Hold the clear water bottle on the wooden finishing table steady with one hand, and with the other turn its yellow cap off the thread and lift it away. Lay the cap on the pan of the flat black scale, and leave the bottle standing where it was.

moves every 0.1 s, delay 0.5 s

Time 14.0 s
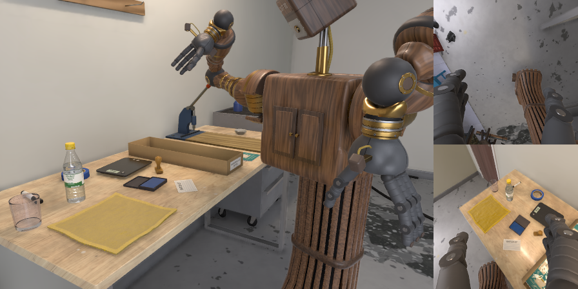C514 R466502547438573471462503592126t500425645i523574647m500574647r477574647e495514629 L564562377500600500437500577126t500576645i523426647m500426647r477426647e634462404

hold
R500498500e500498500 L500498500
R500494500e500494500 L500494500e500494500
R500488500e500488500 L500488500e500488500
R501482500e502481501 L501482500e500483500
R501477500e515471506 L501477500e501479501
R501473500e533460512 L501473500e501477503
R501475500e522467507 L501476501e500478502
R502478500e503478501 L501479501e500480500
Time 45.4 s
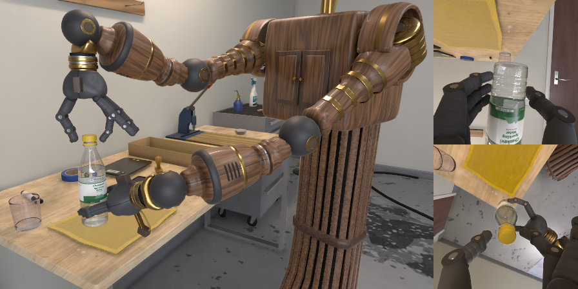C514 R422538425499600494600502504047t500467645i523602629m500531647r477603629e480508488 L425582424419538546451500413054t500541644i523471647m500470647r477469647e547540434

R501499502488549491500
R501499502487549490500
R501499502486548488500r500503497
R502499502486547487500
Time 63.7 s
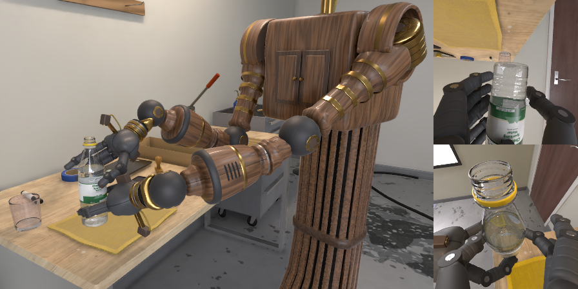C514 R423565426452556432419501558056t500461645i523580644m500535646r477580644e512564516 L425582424419538546451500413055t500542645i523471647m500469646r477469646e547540434

Lt500505500i500488500m500491500r500492500
R501497500 Lt500502500i500490500
Lt500498500m500495500
Lt500496500i500498499
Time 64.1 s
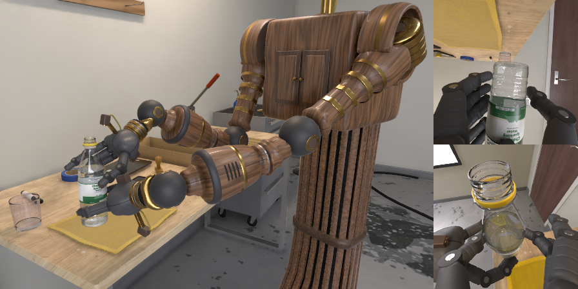C514 R423565426452556432419501558055t500461645i523578645m500534646r477578645e512564516 L425582424419538546451500413060t500544645i523469647m500467647r477466647e547540434

hold
hold
hold
L505499498t500504500i500495500m500495500r500495500
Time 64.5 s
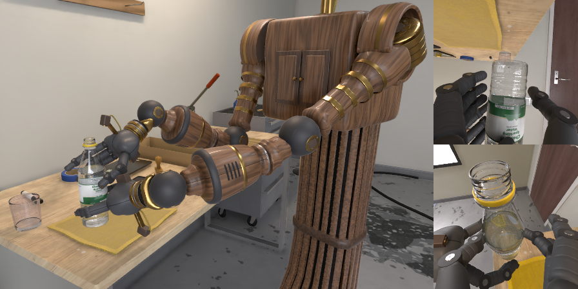C514 R423565425452556432419501558054t500461645i523578645m500533646r477578645e512564516 L425581424419537546451500413071t500548645i523459647m500459647r477459647e547540434

L511497495t500512500i500487500m500487500r500487500
L518496491t500512500m500487500r500487500
R501498502 L523495488t500509500
R498499506500501500500 L529495485
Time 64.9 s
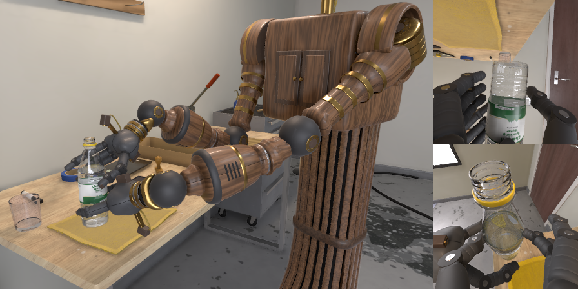C514 R423565425452556432419501558054t500462645i523578645m500533646r477578645e512564516 L425581424419538546451500413068t500545645i523458646m500459647r477458647e547540434

R495500511500502500500 L531494484i500498500
R491500518500504500500 L528495486
R486501525500506500500 L523495488
R481502532500508500500 L517496491
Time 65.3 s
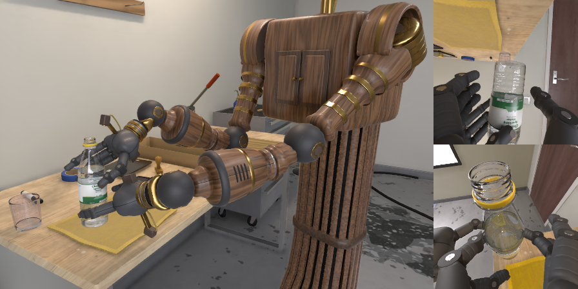C514 R423565425452556432419501558054t500462645i523578645m500533646r477578645e512564516 L430580421419538546451500413089t500554645i523447647m500447647r477447647e550545435

R478503538500509500500 L511498495
R476504542500510500500 L505499498
R475504544500511501500 L502499500
R474503544500511501500
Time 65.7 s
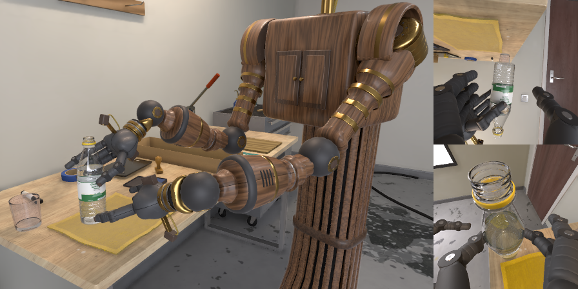C514 R420566431449556435421501562054t500462645i523578645m500533646r477578645e511565519 L443578414419538546451500413094t500556645i523445646m500445647r477445647e560553436

R475503543500510500500 L501499500
R475503542500510500500
R476504542500510500500
R476504542501510500500
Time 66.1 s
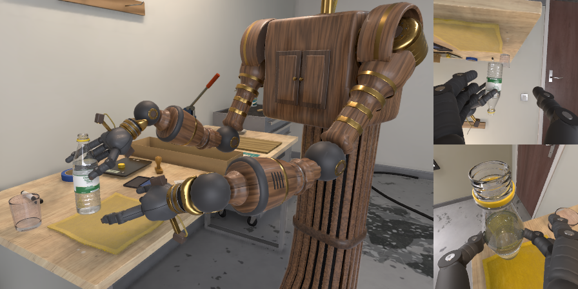C514 R409568448441556443431501572054t500462645i523578645m500533646r477578645e506567531 L446578411419538546451500413094t500557645i523445646m500445647r477445647e564556435

R476503542501510500500
R476503541500510500500
R477504541500510500500
R477504540500510500500
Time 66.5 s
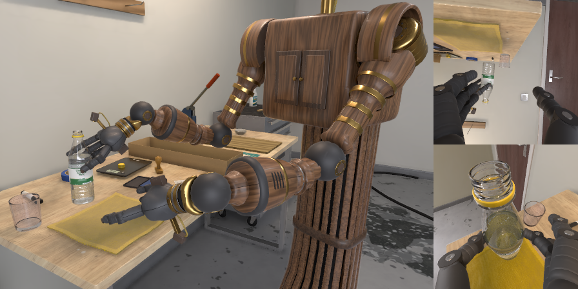C514 R397570467432556452443501582054t500462645i523578645m500533646r477578645e500567546 L447578411419538546451500413094t500557645i523445646m500445647r477445647e564556434

R477503540500510501500
R477503540500510501500
R477505538501510500500
R481512532501508500500
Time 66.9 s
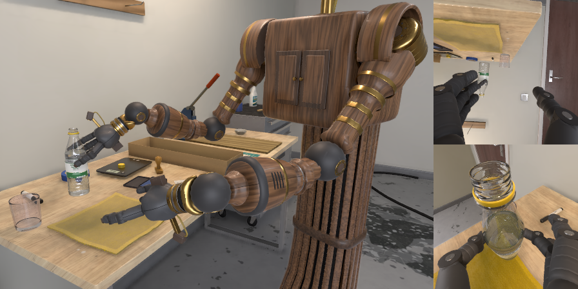C514 R386573486426557463456501590054t500462645i523578645m500533646r477578645e494563559 L447578411419538546451500413094t500557645i523445646m500445647r477445647e564556434

R487521523500506500500
R494527513
R500527503
R502522500
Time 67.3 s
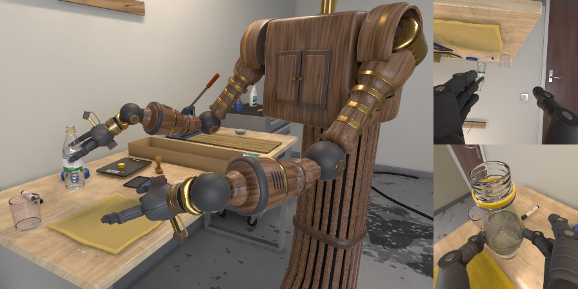C514 R375575504421557475470501595054t500462645i523578645m500533646r477578645e489559569 L446578411419538546451500413094t500557645i523445646m500445647r477445647e564556434

R502516500
R501511500
R501506500
R501502500
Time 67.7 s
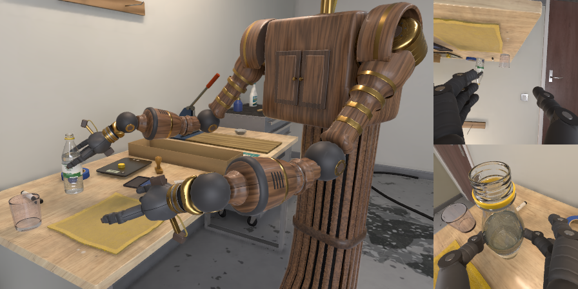C514 R370585513420557480477501597054t500462645i523578645m500533646r477578645e488557571 L446578411419538546451500413094t500557645i523445646m500445647r477445647e564556434

hold
hold
hold
hold
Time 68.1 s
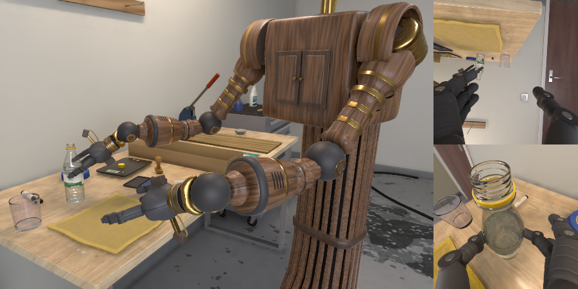C514 R370593513420557480477501597054t500462645i523578645m500533646r477578645e490559569 L447578411419538546451500413094t500557645i523445646m500445647r477445647e564556434

hold
L500500500
hold
hold
